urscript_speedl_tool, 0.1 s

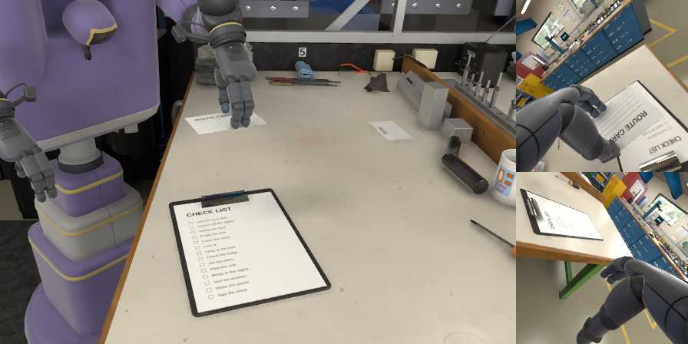R -395 405 675, 0 100 0, 72 0 -69, 83, tips 17 -11 104, 26 92 107, 7 92 107. L -42 293 735, 1 100 -1, -42 1 91, 54, tips 16 -6 106, 26 -76 107, 7 -76 107. Camera 1361, 1 49 87, 100 -1 0

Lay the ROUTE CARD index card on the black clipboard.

speedl(in_tool([-0.001, -0.001, 0.093, 0.00, 0.00, 0.00]), a=5) # right
rq_move(0) # right
set_thumb([0.000, 0.000, 0.000]) # right
set_index([0.000, 0.000, 0.000]) # right
set_middle([0.000, 0.000, 0.000]) # right
speedl(in_tool([-0.001, 0.001, 0.094, 0.00, 0.00, 0.00]), a=5) # left
rq_move(134) # left
set_thumb([0.000, 0.000, 0.000]) # left
set_index([0.000, 0.000, 0.000]) # left
set_middle([0.000, 0.000, 0.000]) # left
